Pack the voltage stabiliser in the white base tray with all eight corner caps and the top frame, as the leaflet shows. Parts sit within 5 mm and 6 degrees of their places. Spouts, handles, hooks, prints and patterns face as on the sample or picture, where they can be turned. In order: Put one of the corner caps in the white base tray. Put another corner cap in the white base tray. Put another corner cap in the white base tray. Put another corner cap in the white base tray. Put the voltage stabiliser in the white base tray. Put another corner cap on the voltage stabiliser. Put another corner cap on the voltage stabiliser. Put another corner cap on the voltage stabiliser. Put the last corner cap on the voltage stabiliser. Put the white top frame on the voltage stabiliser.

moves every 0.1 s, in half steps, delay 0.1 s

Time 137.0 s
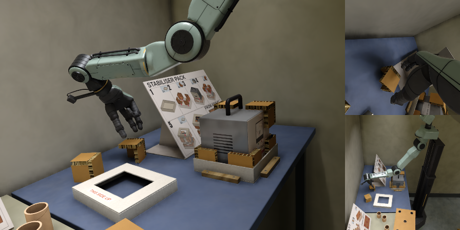C512 R461558480537591481528509596095t520499649i531613650m509613650r487548579e515491431

R502524502t500505500i500495500m500494500
R501536504t500508500i500491500m500491500
R498540502502500500500t500509500i500496500m500495500
R498534500t500503500i500496500m500495500
R500524500t500502500i500497500
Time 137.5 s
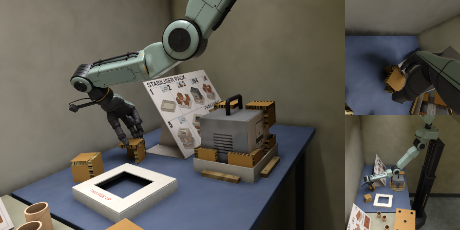C512 R462567481537591481528508596078t520508649i530606650m508605650r487548579e513489432

R502514500t500498500i500501500m499500500
R500506500t500503500i500499500m500499500r500500499
Rt500499500r500500501
Rt500503500i500497500
R500500500i500499500m500498500r499500500
Rt500503500i500499500m500498500r500500497
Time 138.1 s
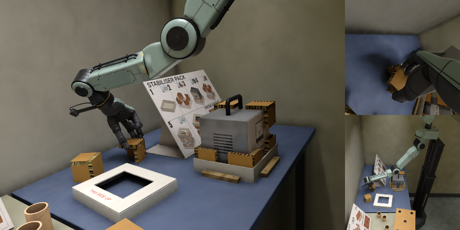C512 R462569481537591482528508596073t520510649i530603650m508601650r486548579e513488432

Rt500500499i500498500r500500499
Rt500503500i500496500m500496500r500500501
Rt499504500i500496500m500495500r500500502
Rt499505500i500495500m500495500
Rt500499500i500501500m500499500
Rt500504500i500499500m500499500r500500499
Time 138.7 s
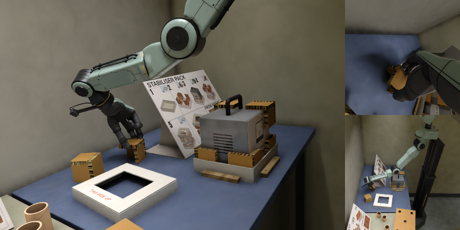C512 R462569481537591482528508596068t519511649i530599650m508598650r487548580e513488432

R500498500t501505500r500500496
R500486500i500498500m500498500
R502470498500498500500r500500496
R503462491500486500500i500497500m500497500r500500497
R505462483500476500500t500504500r500501497
R508470476500468500500m500497499
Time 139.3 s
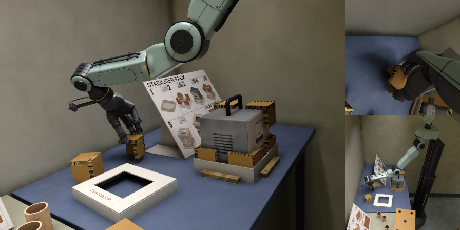C512 R462563480538591483523508597067t520512649i531599650m508598650r487549574e516492430

R508478474500464500500
R507484472500464498500
R508486474500464498500
R510484474500462500500
R510484474500464500500
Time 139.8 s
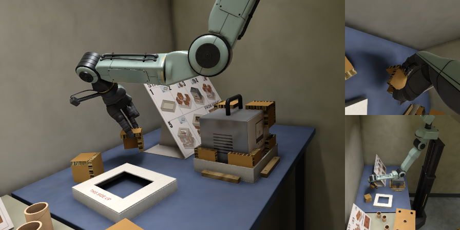C512 R464557474541591497491508599067t520512649i531598650m508598650r486549573e529501422

R510484474500464500500
R510484474498464500500
R510484474498464498500
R510484476500464500500
R510484478500464500500
